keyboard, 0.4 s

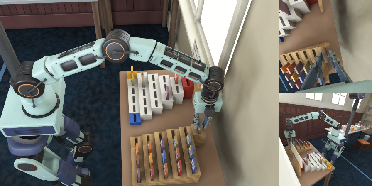R 262 1010 657, 0 100 -1, 100 0 7, 26. Base. Camera 1153, 0 78 63, 100 0 0

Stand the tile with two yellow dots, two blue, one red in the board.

> f1 x26
